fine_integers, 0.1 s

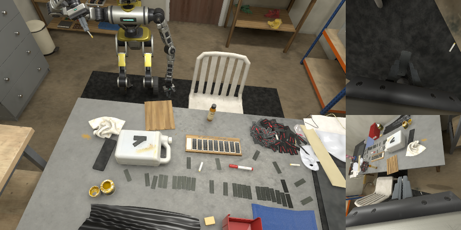R 461 -193 1134, 61 37 -70, 12 -91 -39, 1. L 167 315 231, 0 0 -100, 36 -93 0, 23. Base. Camera 1599 234 1848, -59 6 -81, 4 100 4
46148,-19322,113404,-25647,323,-9169,138,16747,31523,23113,-30882,-5743,-8,2280,0,0,0

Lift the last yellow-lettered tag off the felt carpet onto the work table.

46147,-19316,113415,-25646,321,-9171,22,17675,31198,23313,-30906,-5609,-10,1354,-13,0,0
